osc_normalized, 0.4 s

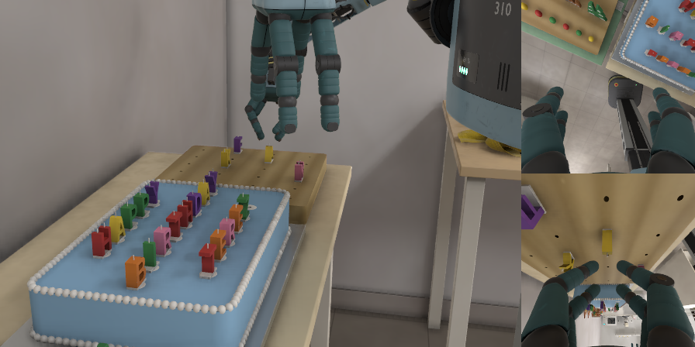R 311 -509 962, 24 54 -80, -92 40 0, 22, tips 19 -19 131, 19 19 131, -19 19 131, -19 -19 131. L 452 223 1185, 0 0 -100, 0 -100 0, 112, tips 19 66 131, 19 -66 131, -19 -66 131, -19 66 131. Base. Camera 603 815 1314, -19 -93 -31, -98 20 1

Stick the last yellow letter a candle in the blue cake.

[0.003, 0.006, -0.003, 0.000, 0.000, 0.000, 0.60, 0.000, 0.000, 0.000, 0.000, 0.000, 0.000, 0.000, 0.000, 0.000, 0.000, 0.000, 0.000, 0.000, 0.000, 0.000, 0.000, 0.000, 0.000, -1.00, 0.000, 0.000, 0.000, 0.000, 0.000, 0.000, 0.000, 0.000, 0.000, 0.000, 0.000, 0.000, 0.000, 0.000, 0.000]
